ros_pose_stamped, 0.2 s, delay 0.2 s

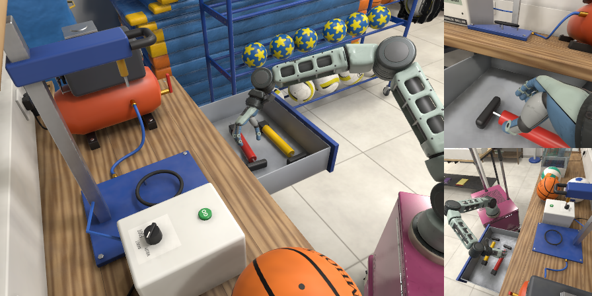R 914 -170 832, -32 39 -86, 78 63 0, 53, tips 12 6 105, 17 73 106, 3 72 105, -11 73 103, -23 75 92. Camera 670 673 1576, 29 -69 -66, -94 -32 -8
pose: {position: {x: 0.9140, y: -0.1701, z: 0.8315}, orientation: {x: -0.416, y: -0.871, z: -0.112, w: 0.239}}
gripper: {position: 0.0535}
thumb: {thumb_x: 0.0123, thumb_y: 0.0063, thumb_z: 0.1047}
index: {index_x: 0.0172, index_y: 0.0726, index_z: 0.1056}
middle: {middle_x: 0.0035, middle_y: 0.0722, middle_z: 0.1054}
ring: {ring_x: -0.0105, ring_y: 0.0728, ring_z: 0.1026}
little: {little_x: -0.0232, little_y: 0.0751, little_z: 0.0917}

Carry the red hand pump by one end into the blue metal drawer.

pose: {position: {x: 0.9199, y: -0.1955, z: 0.9112}, orientation: {x: -0.416, y: -0.870, z: -0.112, w: 0.239}}
gripper: {position: 0.0806}
thumb: {thumb_x: 0.0122, thumb_y: -0.0103, thumb_z: 0.1037}
index: {index_x: 0.0172, index_y: 0.0871, index_z: 0.1055}
middle: {middle_x: 0.0036, middle_y: 0.0900, middle_z: 0.1054}
ring: {ring_x: -0.0105, ring_y: 0.0895, ring_z: 0.1026}
little: {little_x: -0.0230, little_y: 0.0864, little_z: 0.0862}
